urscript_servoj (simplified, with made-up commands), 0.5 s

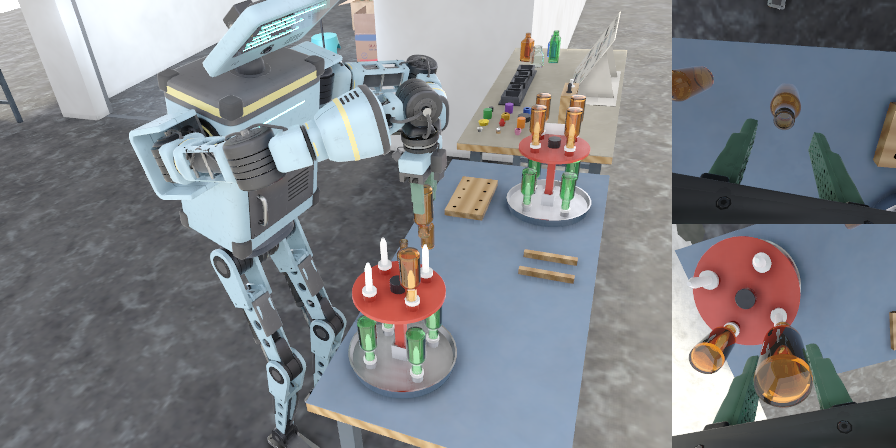R joints 117 15 -90 63 103 -98 40, 555 -91 408, 1 4 -100, -16 99 4, 41. L joints 85 63 -91 124 -103 80 -116, 355 271 158, 0 -4 -100, -3 100 -4, 50. Torso joints 504. Base. Camera 1043 -931 995, -55 64 -54, 80 59 -11
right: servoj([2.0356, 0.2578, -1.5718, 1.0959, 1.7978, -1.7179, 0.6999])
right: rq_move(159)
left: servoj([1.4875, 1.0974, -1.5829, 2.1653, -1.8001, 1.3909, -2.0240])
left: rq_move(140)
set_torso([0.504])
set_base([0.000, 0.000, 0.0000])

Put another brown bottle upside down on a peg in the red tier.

right: servoj([2.0298, 0.2409, -1.5880, 1.0849, 1.7783, -1.7267, 0.7015])
right: rq_move(181)
left: servoj([1.4702, 1.0678, -1.6016, 2.1570, -1.8454, 1.4049, -1.9937])
set_base([0.000, 0.000, -0.0001])
